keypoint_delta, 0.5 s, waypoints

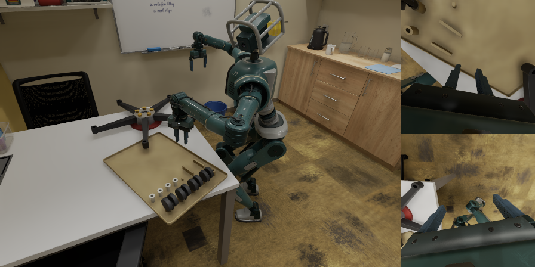R -21 501 1601, -1 100 0, 77 1 63, 110. L -95 615 856, -1 100 -1, -91 0 41, 35. Base. Camera 733, 0 56 83, 100 1 0

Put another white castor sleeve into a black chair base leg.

R500500500500500500500500500 L480549332498501485507501521 B500500500
